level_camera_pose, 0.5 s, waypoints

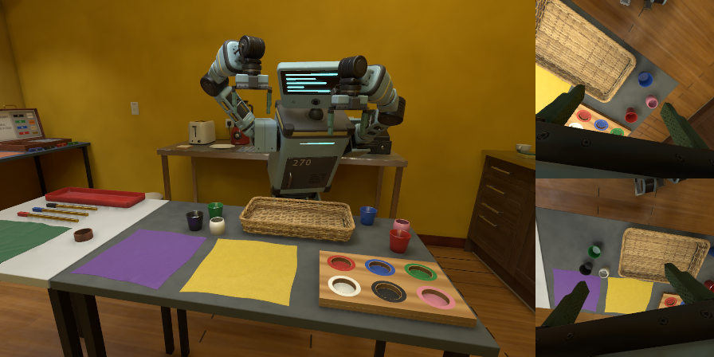R -57 30 1002, 0 100 0, 98 0 19, 110. L 278 95 948, 0 100 0, 98 0 19, 110. Base. Camera 435, 0 27 96, 100 -1 0
R486507501500600500598500519110 L569524487500600500598500519110 B500500500

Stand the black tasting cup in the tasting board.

B507489493
